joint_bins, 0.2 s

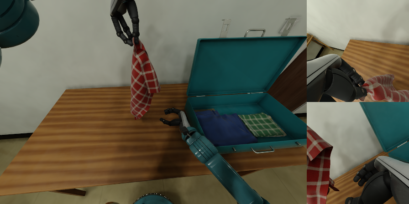R joints 7 23 -33 124 -11 -39 108, 479 -56 165, 46 82 -35, 88 -48 1, 38, tips 15 20 124, 21 73 125, 4 74 125. L joints 131 -1 -98 45 98 -114 106, 552 67 483, -10 -25 -96, -40 -88 27, 0, tips 14 -37 125, 22 -50 125, 4 -51 126. Torso joints 299. Base. Head 0 46. Camera 152 0 596, 70 0 -72, 0 -100 0

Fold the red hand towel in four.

118 112 131 120 105 137 135 101 128 128 128 128 128 128 128 128 128 130 128 120 127 141 131 149 0 128 128 128 128 128 128 128 128 128 128 128 128 128 128 128
